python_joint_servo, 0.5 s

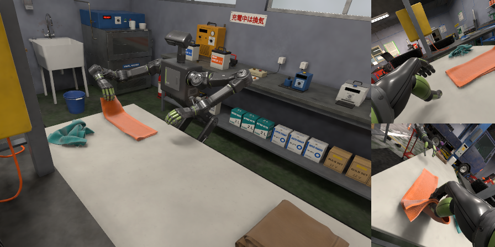R joints 65 36 -42 76 -72 88 124, 518 -143 917, -2 27 -96, -3 96 27, 0, tips 17 44 122, 23 59 126, 5 56 125, -13 51 121, -27 53 109. L joints 34 114 -66 136 -68 -22 171, 387 329 904, 53 -36 -77, -81 4 -58, 54, tips 15 -12 124, 21 -81 126, 3 -81 126, -13 -82 122, -28 -84 109. Torso joints 304. Base. Camera 1199 1222 1549, -64 -61 -47, -72 69 8
right.servo_j([1.139, 0.629, -0.736, 1.329, -1.263, 1.542, 2.156])
right.gripper.move(0.000)
right.move_thumb(0.017, 0.044, 0.122)
right.move_index(0.023, 0.059, 0.126)
right.move_middle(0.005, 0.056, 0.125)
right.move_ring(-0.013, 0.051, 0.121)
right.move_little(-0.027, 0.053, 0.109)
left.servo_j([0.588, 1.986, -1.158, 2.379, -1.190, -0.379, 2.986])
left.gripper.move(0.054)
left.move_thumb(0.015, -0.012, 0.124)
left.move_index(0.021, -0.081, 0.126)
left.move_middle(0.003, -0.081, 0.126)
left.move_ring(-0.013, -0.082, 0.122)
left.move_little(-0.028, -0.084, 0.109)
torso.move(0.304)
base.move(0.000, 0.000, 0.000)

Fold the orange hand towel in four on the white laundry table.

right.servo_j([1.271, 0.547, -0.819, 1.349, -1.349, 1.575, 2.306])
right.move_thumb(0.021, 0.079, 0.100)
right.move_index(0.019, 0.033, 0.113)
right.move_middle(0.005, 0.045, 0.119)
right.move_ring(-0.012, 0.051, 0.122)
left.gripper.move(0.055)
left.move_middle(0.004, -0.082, 0.126)
